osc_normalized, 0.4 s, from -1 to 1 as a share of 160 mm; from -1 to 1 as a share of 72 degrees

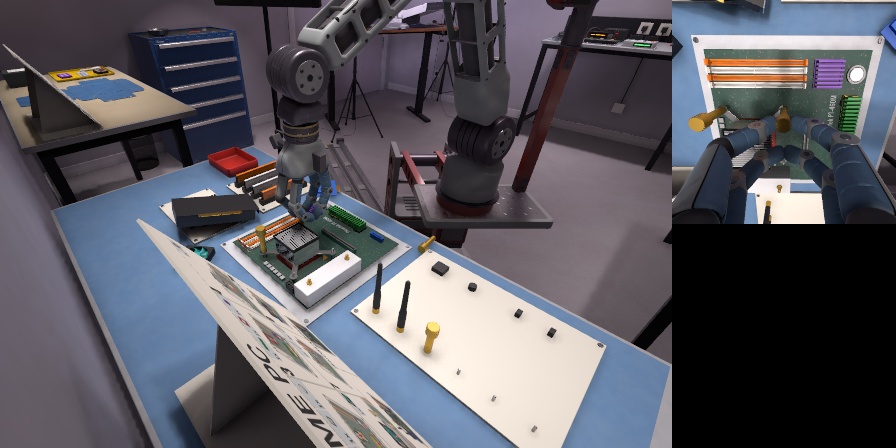R 618 -432 78, 1 0 -100, -72 69 -1, 11, tips 18 -14 146, 18 14 146, -18 5 143, -18 -6 143. Base. Camera 1159 -365 439, -81 -1 -59, -1 100 -1

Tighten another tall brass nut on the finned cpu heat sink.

[-0.005, -0.001, -0.001, -0.001, -0.001, 0.060, 0.84, 0.000, -0.086, 0.034, 0.000, 0.113, 0.047, 0.000, 0.069, 0.032, 0.000, -0.066, 0.027, 0.000, 0.000, 0.000]
